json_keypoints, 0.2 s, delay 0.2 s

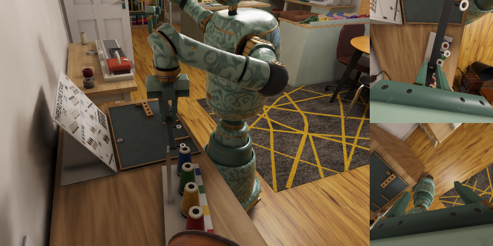R 360 -384 335, 0 0 -100, -34 -94 0, 110. L 458 469 284, 0 -1 -100, -99 13 0, 21. Base. Camera 581 1083 666, -23 -81 -54, -96 26 1
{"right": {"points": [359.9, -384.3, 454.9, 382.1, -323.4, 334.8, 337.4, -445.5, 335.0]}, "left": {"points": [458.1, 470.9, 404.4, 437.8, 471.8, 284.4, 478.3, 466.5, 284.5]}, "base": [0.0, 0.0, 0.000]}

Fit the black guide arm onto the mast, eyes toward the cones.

{"right": {"points": [360.0, -384.6, 454.8, 382.1, -323.7, 334.7, 337.5, -445.8, 334.9]}, "left": {"points": [474.9, 545.0, 395.3, 465.2, 545.8, 275.2, 484.9, 542.7, 275.3]}, "base": [0.0, -0.1, 0.000]}
